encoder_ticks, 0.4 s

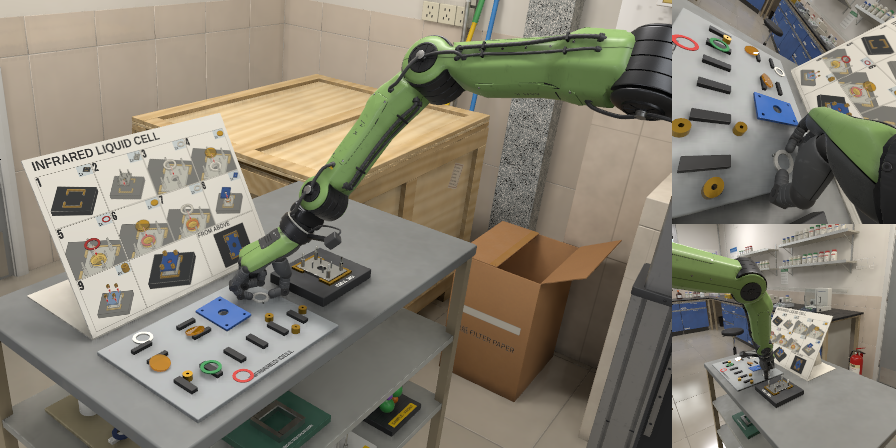R joints -56 78 70 -7 109, 232 -697 4, -5 -7 -100, 76 -65 1, 15, tips 17 26 106, 17 67 107, 6 44 68, -10 41 60. Torso joints 793. Base. Camera 1070 -47 658, -78 -47 -42, -54 84 7
1410,2941,2840,1968,3290,15,17,26,106,17,67,107,6,44,68,-10,41,60,793,0,0,2048

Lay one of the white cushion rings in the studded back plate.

1419,2931,2839,1970,3277,11,17,27,105,17,63,107,6,44,66,-10,41,60,807,0,0,2048
